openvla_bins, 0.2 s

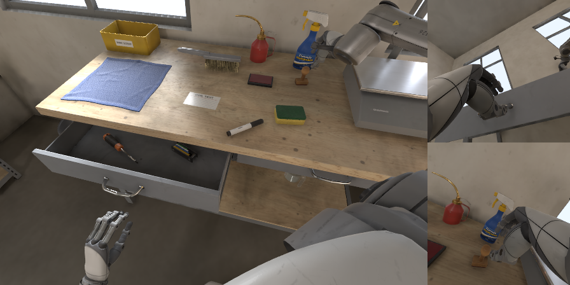R 365 -305 775, -7 23 97, 31 -92 24, 44, tips 14 20 134, 25 81 135, 6 81 135, -11 82 131. L -253 227 616, 35 -61 71, 14 78 61, 32, tips 15 -26 134, 25 -75 135, 6 -75 135, -11 -75 131. Camera 669, 0 -65 -76

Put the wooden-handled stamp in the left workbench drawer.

128 133 141 128 128 128 110 128 128 128 128 128 128 128 128 128 128 128 128 128 128 128 128 128 128 80 128 128 128 128 128 128 128 128 128 128 128 128
